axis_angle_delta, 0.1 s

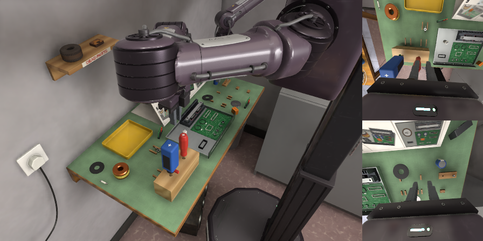R 409 -274 87, 0 0 -100, -1 -100 0, 25. L 361 218 233, -1 0 -100, -3 -100 0, 17. Base. Camera 33 731 804, 37 -62 -69, -86 -51 -1

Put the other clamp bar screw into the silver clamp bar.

right position: -0.3 -6.1 -0.3; rotation: -0.55 0.76 -0.35 0.1
left position: 0.0 0.0 0.0
base: 0.0 0.0 0.0
